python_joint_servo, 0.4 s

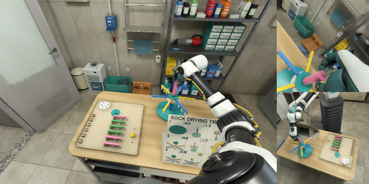R joints 18 58 87 46 -71 15, 484 -583 297, -1 -1 -100, 95 -30 -1, 28, tips 14 25 124, 24 68 125, 6 68 125, -10 40 64, -21 39 58. Torso joints 440. Base. Head -30 42. Camera 63 -49 790, 64 -37 -67, -50 -87 0
arm.servo_j([0.319, 1.004, 1.524, 0.811, -1.246, 0.265])
arm.gripper.move(0.028)
arm.move_thumb(0.014, 0.025, 0.124)
arm.move_index(0.024, 0.068, 0.125)
arm.move_middle(0.006, 0.068, 0.125)
arm.move_ring(-0.010, 0.040, 0.064)
arm.move_little(-0.021, 0.039, 0.058)
torso.move(0.440)
base.move(0.000, 0.000, 0.000)
head.move(-0.524, 0.731)

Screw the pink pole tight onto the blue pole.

arm.servo_j([0.586, 0.983, 1.181, 1.233, -1.408, -0.673])
arm.gripper.move(0.027)
arm.move_thumb(0.015, 0.025, 0.124)
arm.move_ring(-0.010, 0.040, 0.066)
